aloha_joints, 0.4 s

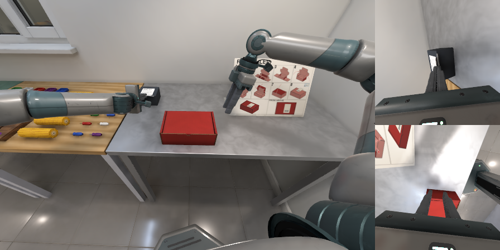R joints 113 60 -104 108 113 -84 -27, 545 -318 130, -2 22 -97, -96 28 9, 35. L joints 98 27 -113 101 -160 51 6, 823 53 89, 87 -26 -42, -40 12 -91, 0. Torso joints 616. Base. Camera 134 -22 485, 69 -18 -70, -26 -97 0
[1.706, 0.479, -1.965, 1.756, -2.800, 0.884, 0.107, 0.00, 1.979, 1.054, -1.809, 1.884, 1.966, -1.474, -0.474, 0.27, 0.616, 0.000, 0.000, 0.000]

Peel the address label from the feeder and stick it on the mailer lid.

[1.839, 0.436, -2.009, 1.685, -2.556, 0.807, 0.006, 0.00, 1.981, 1.055, -1.808, 1.884, 1.968, -1.476, -0.473, 0.27, 0.615, 0.000, 0.000, 0.000]
